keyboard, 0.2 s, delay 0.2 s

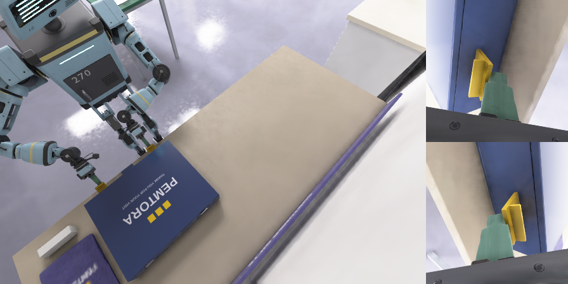R -660 989 263, 51 64 -57, 44 -77 -47, 0. L -428 988 478, 51 65 -57, -44 76 48, 0. Base. Camera 1850, -6 89 45, 100 6 0

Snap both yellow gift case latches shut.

R> d2 r7 s3 L> d3 r7 s3 z3
